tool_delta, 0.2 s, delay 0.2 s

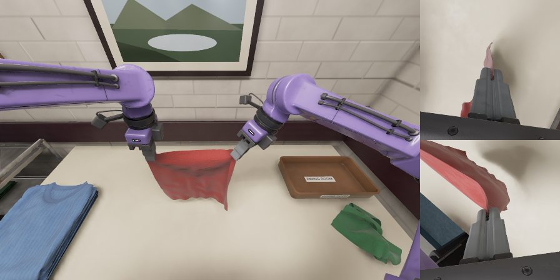R 81 336 298, -43 90 -1, 66 32 68, 2. L -176 339 295, -8 100 0, -1 0 100, 2. Base. Head 0 43. Camera 688, 0 68 73, 100 0 0

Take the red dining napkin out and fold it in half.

R491502508506509479503 L501494508500500500498 B500500500
